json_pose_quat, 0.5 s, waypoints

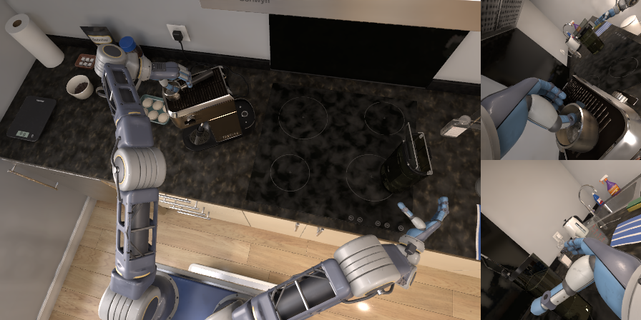R 655 -589 186, 93 33 14, 33 -94 0, 81, tips 13 -22 97, 17 100 98, 4 101 98, -10 102 95. L 830 173 337, 11 -25 -96, -39 88 -28, 31, tips 13 -17 103, 17 -63 105, 3 -58 105, -10 -57 103. Camera 356 -219 1095, 33 19 -93, 23 -97 -12
{"right": {"position": [0.655, -0.589, 0.186], "rotation": [0.128, -0.647, -0.109, -0.744], "gripper": 0.081, "thumb": [0.013, -0.022, 0.097], "index": [0.017, 0.100, 0.098], "middle": [0.004, 0.101, 0.098], "ring": [-0.010, 0.102, 0.095]}, "left": {"position": [0.830, 0.173, 0.337], "rotation": [0.030, -0.205, 0.969, -0.136], "gripper": 0.031, "thumb": [0.013, -0.017, 0.103], "index": [0.017, -0.063, 0.105], "middle": [0.003, -0.058, 0.105], "ring": [-0.010, -0.057, 0.103]}}

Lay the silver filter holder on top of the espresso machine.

{"right": {"position": [0.656, -0.589, 0.185], "ring": [-0.010, 0.103, 0.094]}, "left": {"position": [0.830, 0.174, 0.335], "rotation": [0.029, -0.205, 0.969, -0.135], "gripper": 0.045, "thumb": [0.012, -0.003, 0.104], "index": [0.018, -0.061, 0.105], "middle": [0.004, -0.060, 0.105], "ring": [-0.011, -0.061, 0.103]}}
